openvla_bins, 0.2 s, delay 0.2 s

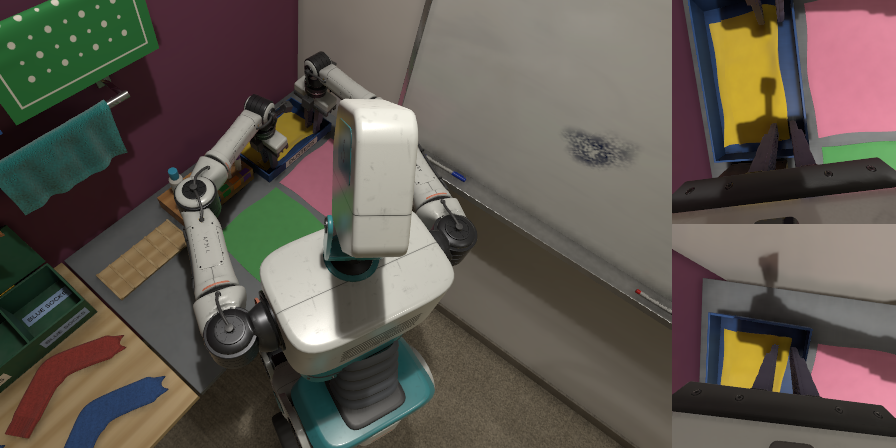R -77 -320 1393, -11 43 90, 77 61 -19, 22. L -201 -193 1303, -4 35 93, 78 59 -19, 22. Base. Camera 1799, 8 -53 -85

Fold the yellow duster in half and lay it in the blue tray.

127 131 133 128 128 128 44 128 131 132 128 128 128 43 128 128 128
